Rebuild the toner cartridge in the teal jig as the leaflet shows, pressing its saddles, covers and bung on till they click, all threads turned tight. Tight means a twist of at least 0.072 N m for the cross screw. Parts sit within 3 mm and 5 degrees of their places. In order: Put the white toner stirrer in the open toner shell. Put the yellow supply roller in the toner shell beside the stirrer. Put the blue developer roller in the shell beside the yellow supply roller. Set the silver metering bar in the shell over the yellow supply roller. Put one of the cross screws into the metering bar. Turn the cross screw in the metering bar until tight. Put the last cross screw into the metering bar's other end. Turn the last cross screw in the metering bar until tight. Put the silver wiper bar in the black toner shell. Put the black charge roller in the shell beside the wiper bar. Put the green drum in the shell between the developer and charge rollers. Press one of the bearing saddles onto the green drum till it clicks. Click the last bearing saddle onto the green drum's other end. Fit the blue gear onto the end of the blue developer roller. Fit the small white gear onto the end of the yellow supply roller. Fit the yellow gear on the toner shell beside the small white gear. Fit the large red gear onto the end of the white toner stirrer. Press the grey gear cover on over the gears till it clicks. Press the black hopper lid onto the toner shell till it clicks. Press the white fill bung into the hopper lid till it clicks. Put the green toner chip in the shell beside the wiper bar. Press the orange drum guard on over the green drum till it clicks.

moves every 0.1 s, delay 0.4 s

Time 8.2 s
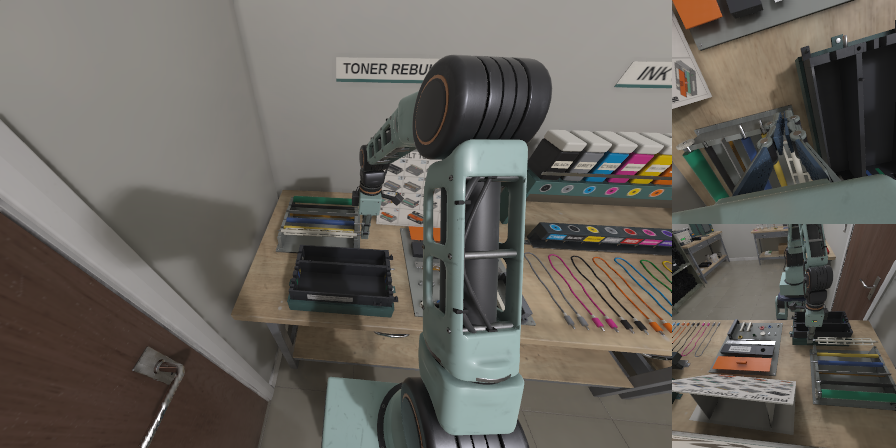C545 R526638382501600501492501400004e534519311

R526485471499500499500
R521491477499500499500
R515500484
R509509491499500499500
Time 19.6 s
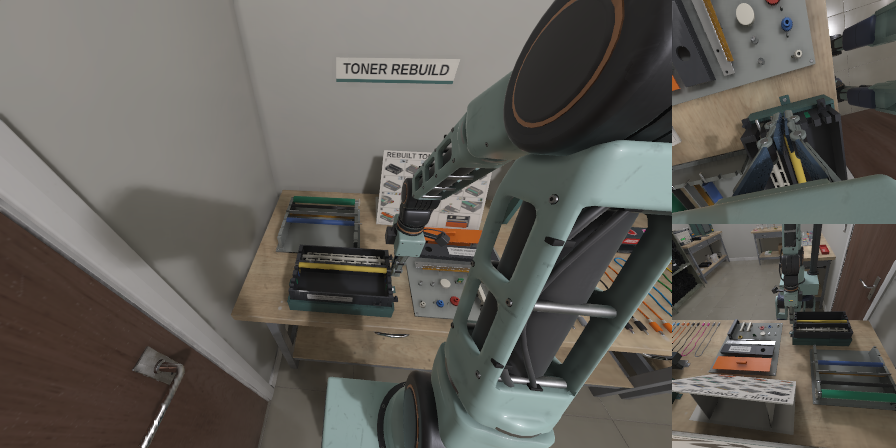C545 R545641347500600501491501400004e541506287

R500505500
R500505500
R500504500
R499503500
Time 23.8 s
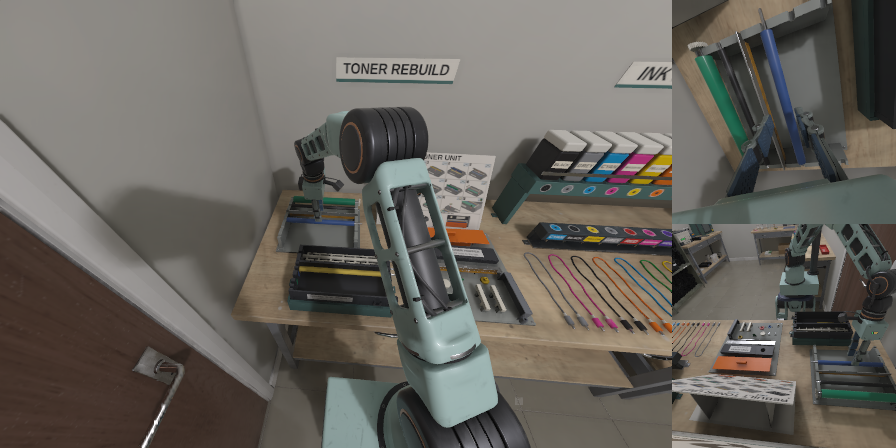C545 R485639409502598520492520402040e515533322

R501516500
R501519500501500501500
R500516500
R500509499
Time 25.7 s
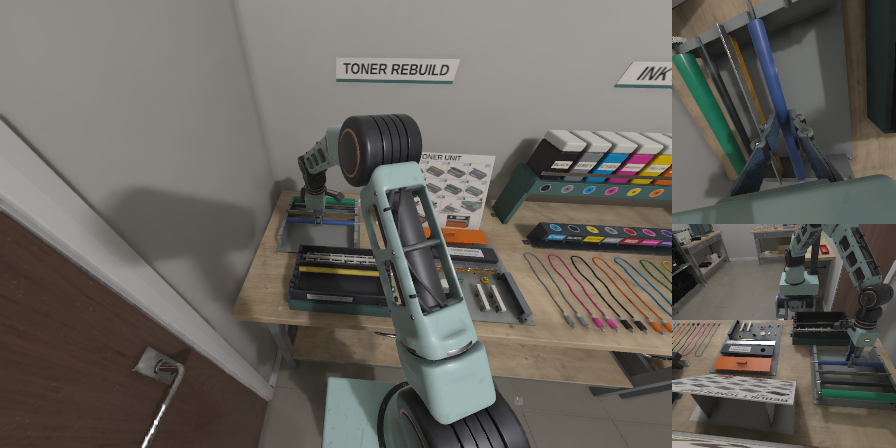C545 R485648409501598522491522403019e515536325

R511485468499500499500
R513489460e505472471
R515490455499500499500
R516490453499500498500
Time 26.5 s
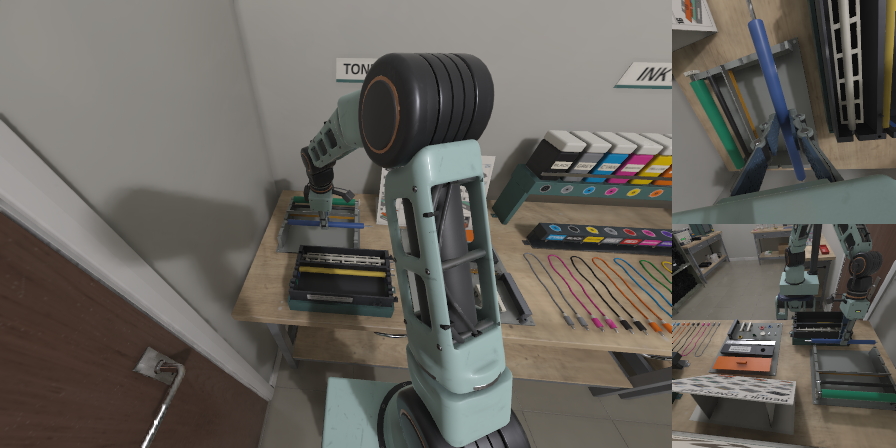C545 R492633388502598522492522403019e520518307

R515491454
R514492456498500499500
R513495460
R510502470499500499500
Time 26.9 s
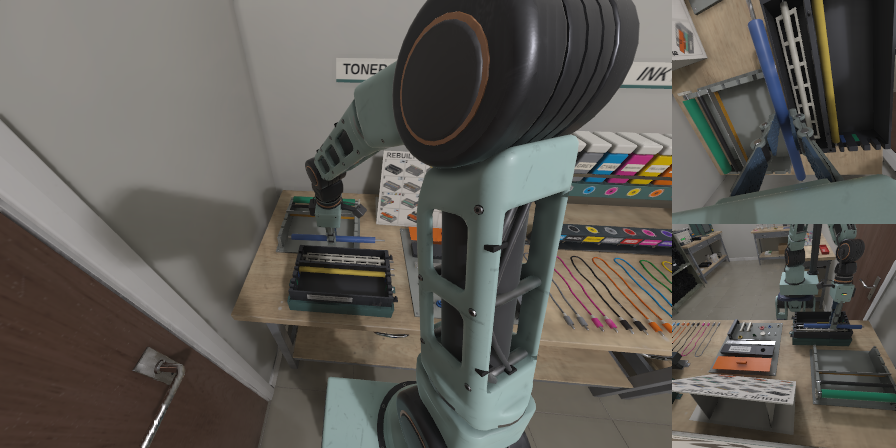C545 R498629368504598522492522403019e524508291

R507510479499500499500
R503516490
R501518496
R500511499
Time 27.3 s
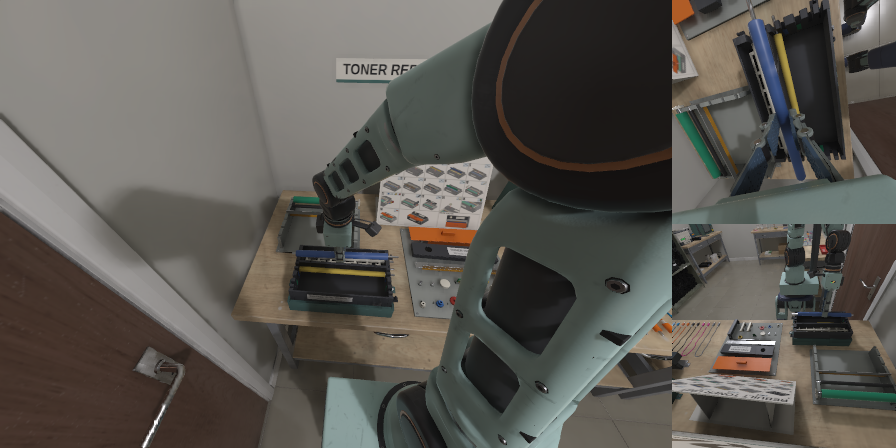C545 R504626350505598521493521403019e529502275

R500503499
hold
hold
R499505501
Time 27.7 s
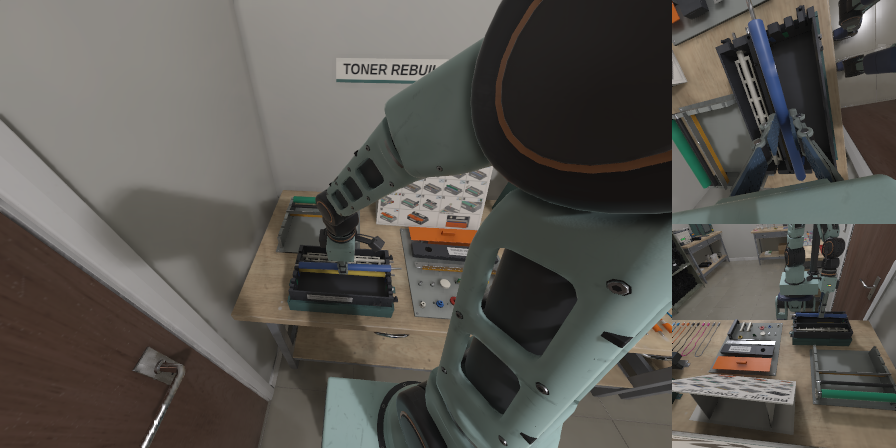C545 R506633345506598520493520402019e529502274

R497509500
R496511500
R497510500
R499510500501500501500
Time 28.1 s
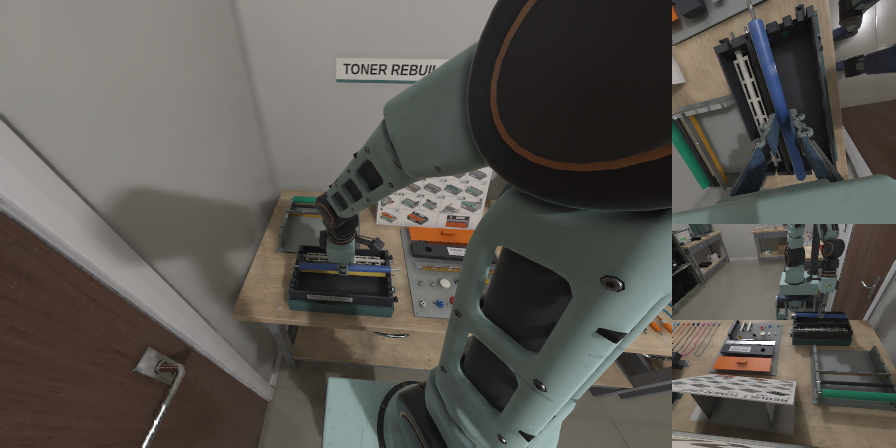C545 R505633345505598520493521402019e528502275

R500510500501500503500
R501509499500500503500
R502508500500500503500
R501505500
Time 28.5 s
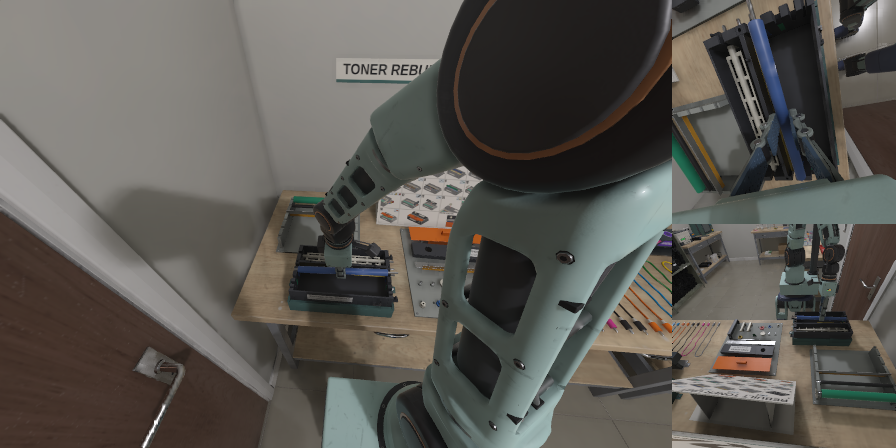C545 R504638345505598520493521402019e527504279

hold
hold
R500500499
R500500499500500500510
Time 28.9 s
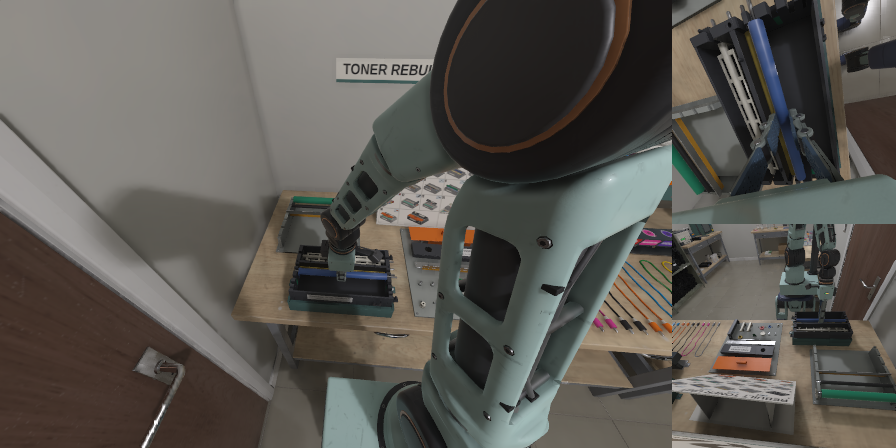C545 R505642345501598521492521403019e527504282

R500500499500500500506
hold
hold
R500498499
R500488497
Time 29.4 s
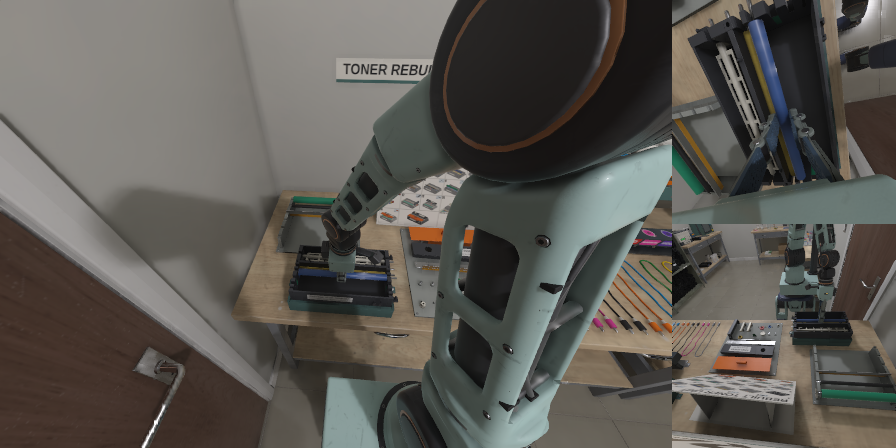C545 R505642345501598521492521403025e527504282

R500478495
R504473495
R510474497499500500500
R520482500498500500500
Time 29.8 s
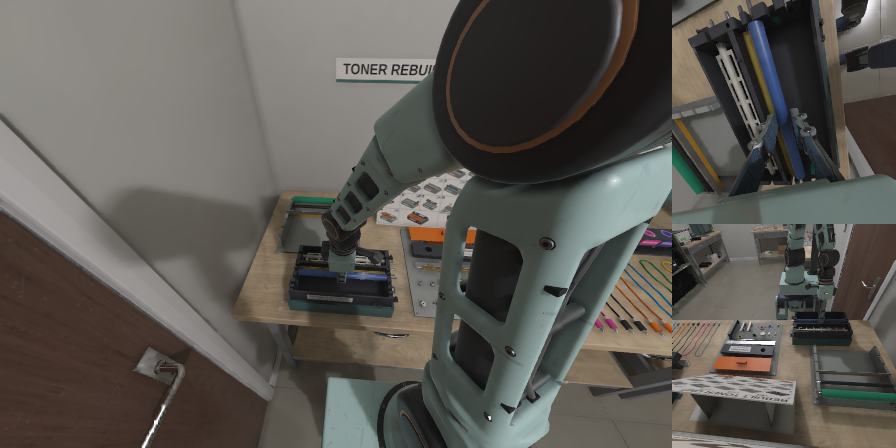C545 R505642345501598521492521403025e527504281

R530491504497500500500
R540500507497500500500
R549503510497500500500
R552505510497500500500
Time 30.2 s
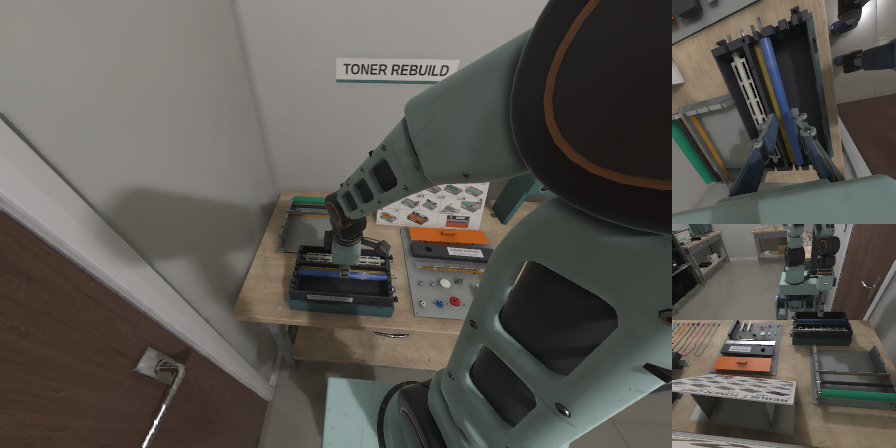C545 R508630343501598521492521403025e531501271

R551505510497500499500
R551505510497500499500
R551504511497500499500
R552504510497500500500
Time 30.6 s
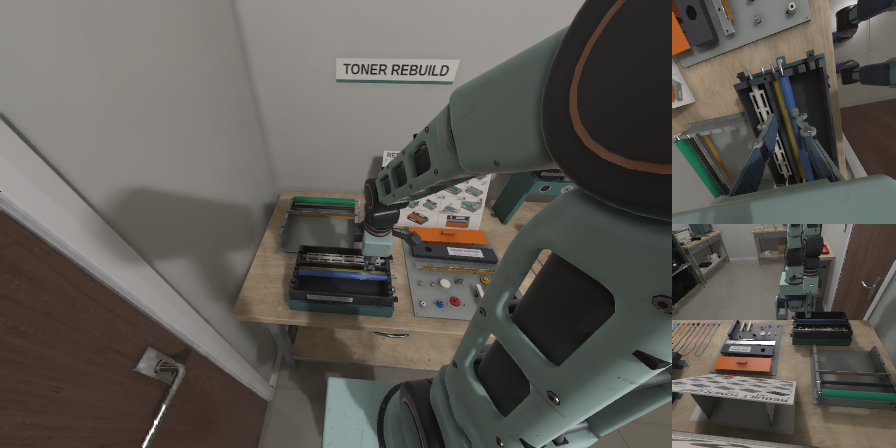C545 R526630346500599516492516402025e534501270

R552505510498500500500
R551505510498500499500
R551505511497500499500
R553505511497500499500
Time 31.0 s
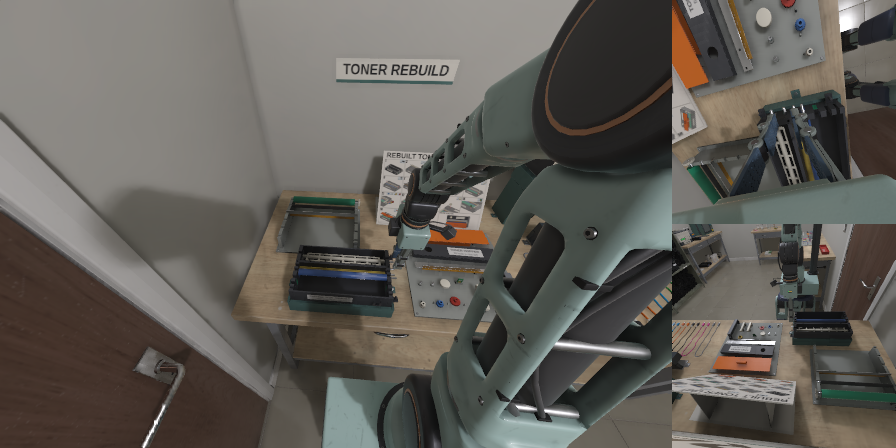C545 R548632351500599511492511401025e538503278

R552505511497500499500
R552504510497501499500e518514524
R550504510498500500500e518515523
R548505510498500500500e521517521
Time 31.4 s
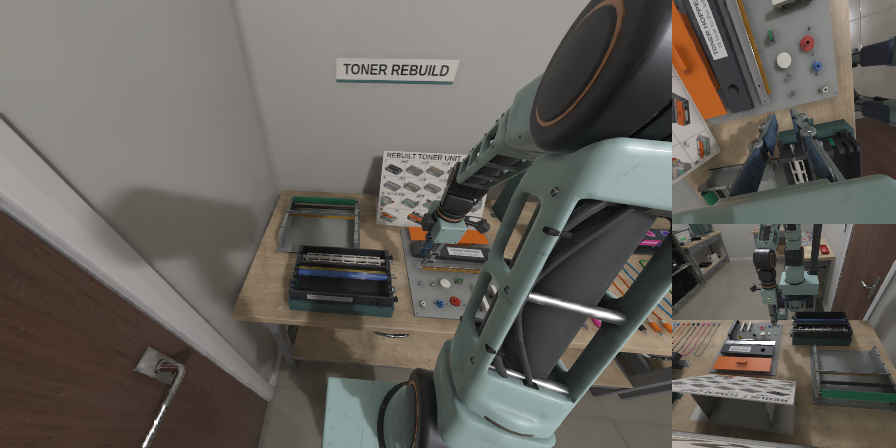C545 R571634355500600507492507401025e545506287

R545507509498500499500
R535513507498500499500
R525519505
R513523503
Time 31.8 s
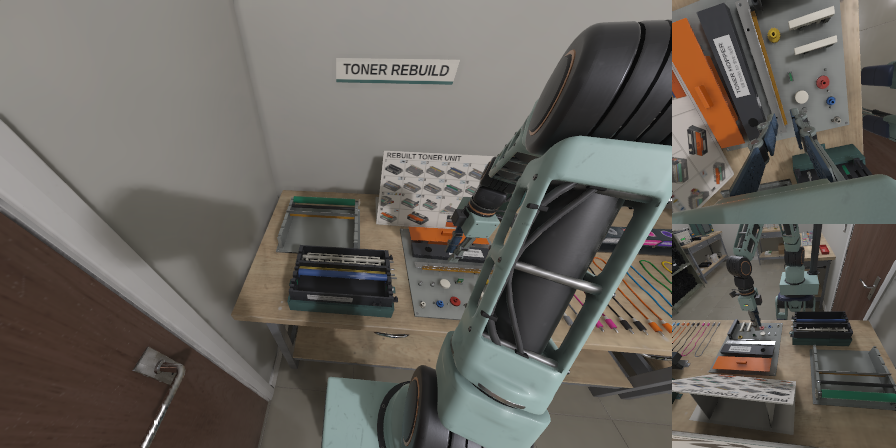C545 R594636359499600503492503400025e554513298

R504521502
R500513500
R500505500
hold
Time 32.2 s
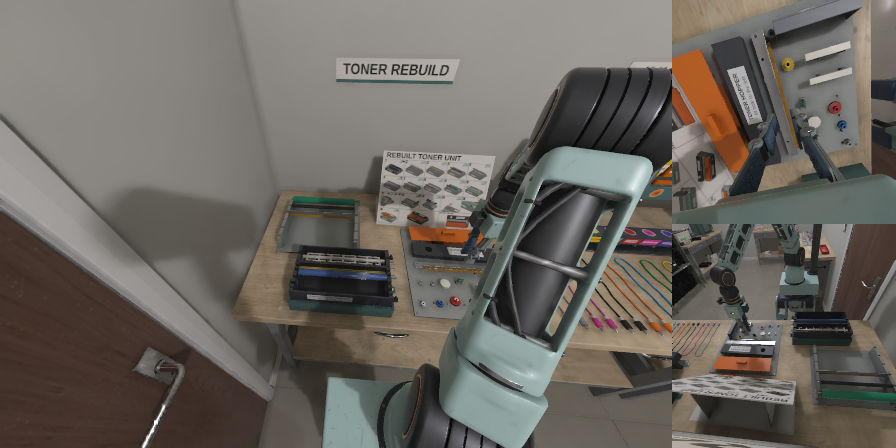C545 R607643362499600500492500400025e563520306

hold
R500507500500500500489
R499514500
R499520499
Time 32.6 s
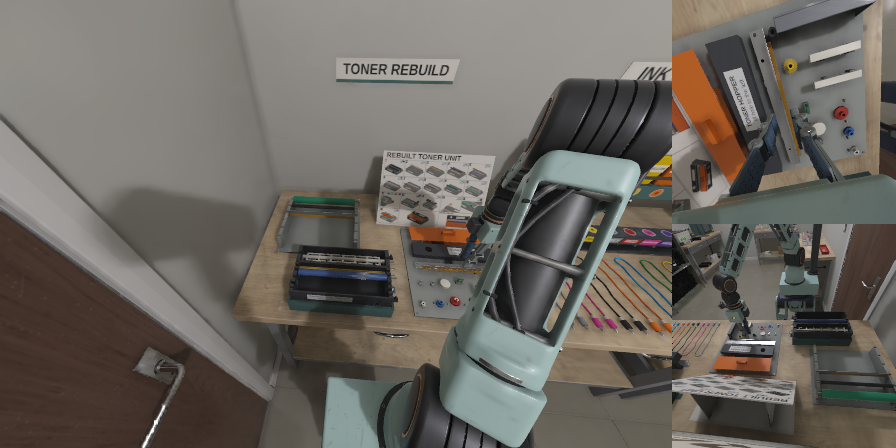C545 R608647362500600500492500400025e565523308

R499521499
R499519499
R499515500
R500508500
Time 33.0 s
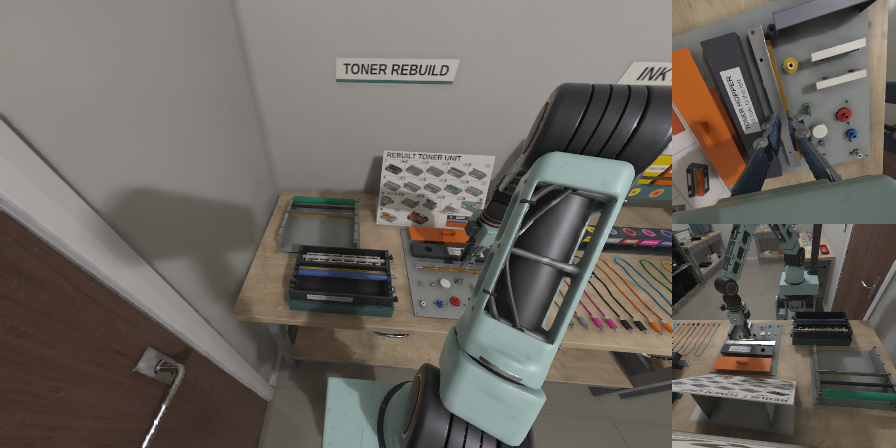C545 R607651362500600500492500400014e566524309

R500502500
hold
R500499500500500500486
R500500500
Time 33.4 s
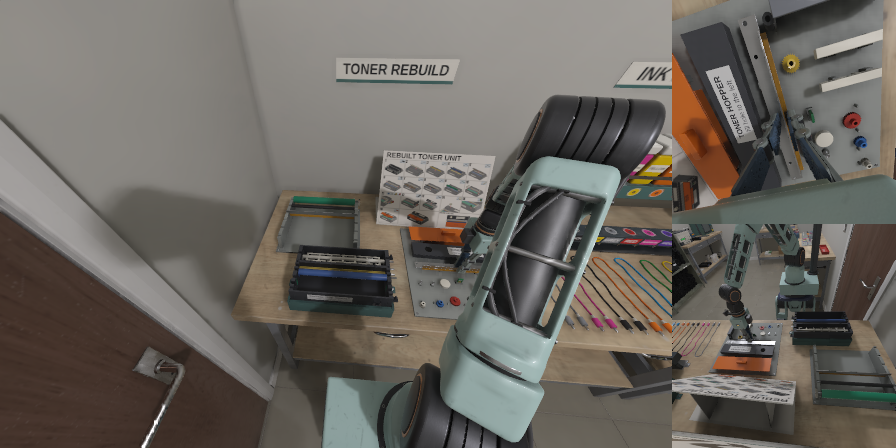C545 R607659362500600500492500400014e568528312

hold
hold
hold
hold
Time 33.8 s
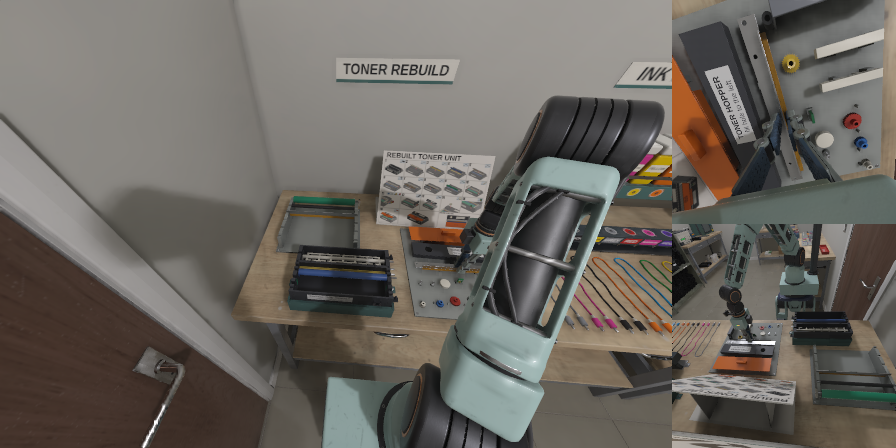C545 R607659362500600500492500400007e568528312

hold
hold
R500488500
R499475500
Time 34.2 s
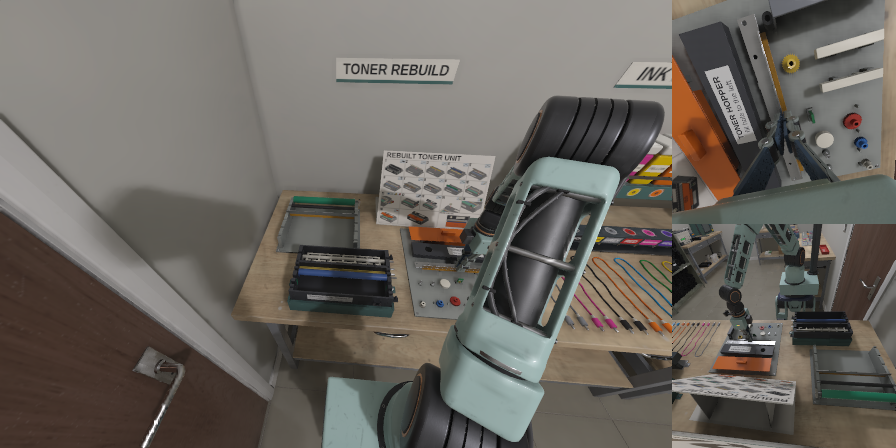C545 R607659362500600500492500400002e568528312

R496463500
R491460499
R482463498
R471473496
R460482496
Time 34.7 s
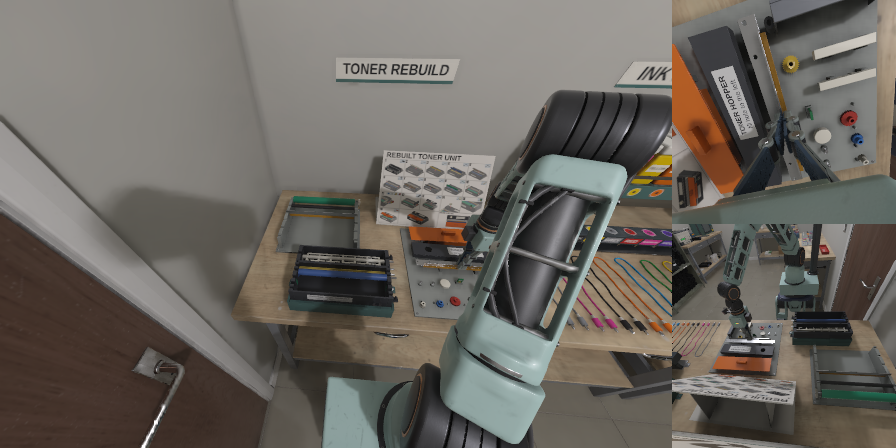C545 R607654362500600500491500400001e567525310

R452488495
R449490494
R447491493
R447491493
